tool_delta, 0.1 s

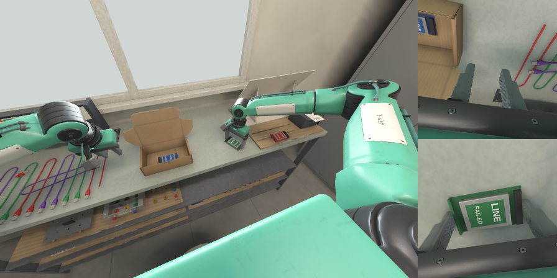R 138 541 517, -1 100 0, -72 -1 70, 93. L -350 395 319, -10 94 32, -95 0 -31, 35. Base. Head -20 45. Camera 1355, 0 71 70, 100 0 0

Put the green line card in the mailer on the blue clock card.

R501501492500500500494 L500500500 B500500500
